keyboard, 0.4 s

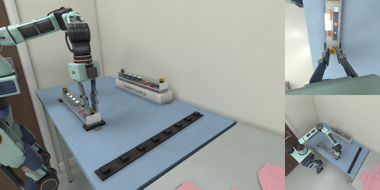R -219 275 630, 0 100 0, 59 0 81, 24. Base. Camera 355, -2 34 94, 100 4 0

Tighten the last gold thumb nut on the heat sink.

> w1 z12
